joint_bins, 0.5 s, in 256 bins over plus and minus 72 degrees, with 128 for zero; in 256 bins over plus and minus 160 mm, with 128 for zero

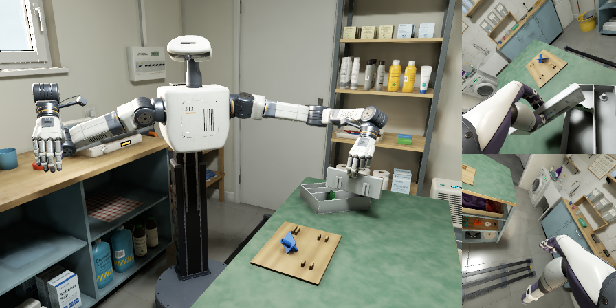R joints -21 68 62 114 80 -97 4, 377 -528 270, 0 0 -100, 100 0 0, 96, tips 15 -12 123, 21 106 124, 4 106 125, -13 107 122, -28 104 102. L joints 69 65 -57 69 109 -81 -59, 575 450 161, -1 0 -100, -51 86 0, 12, tips 15 -34 125, 23 -61 125, 6 -60 126, -11 -43 55, -22 -42 51. Torso joints 713. Base. Camera 1493 -397 600, -89 35 -30, 37 93 0

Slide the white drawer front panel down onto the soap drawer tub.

128 128 128 128 128 128 128 255 128 128 128 128 128 128 128 128 128 128 128 128 128 128 128 133 125 130 100 130 93 78 0 128 128 128 128 128 128 128 128 128 128 128 128 128 128 128 128 128 128 128
